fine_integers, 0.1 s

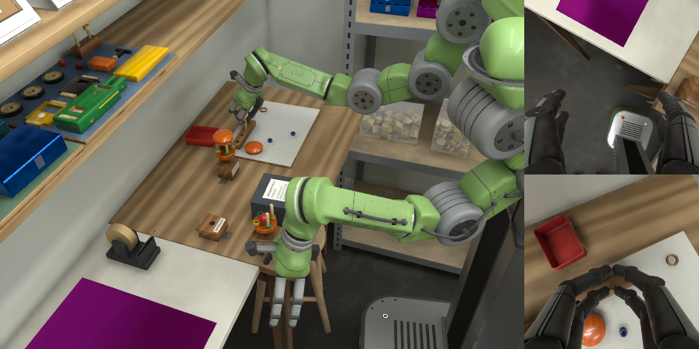R 665 -355 73, 35 -24 -91, -57 -82 0, 0, tips 18 -8 147, 18 9 147, -18 11 148, -18 -10 148. L 431 342 151, 25 7 -97, 26 -96 0, 126, tips 18 74 147, 18 -74 147, -18 -74 147, -18 74 147. Base. Camera 304 907 979, 18 -73 -66, -98 -18 -7
66548,-35457,7344,28158,-8753,6261,9,1843,-754,14662,1842,855,14679,-1842,1054,14790,-1842,-1033,14778,43051,34200,15088,-30530,-4092,-3986,12610,1842,7401,14657,1842,-7406,14654,-1842,-7407,14654,-1842,7409,14653,0,0,0

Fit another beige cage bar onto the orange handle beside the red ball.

66561,-35441,7355,28160,-8752,6255,9,1843,-654,14562,1842,555,14479,-1842,454,14490,-1842,-433,14478,43080,34197,15075,-30529,-4091,-3981,12610,1842,7401,14657,1842,-7408,14653,-1842,-7408,14653,-1842,7408,14653,7,0,0
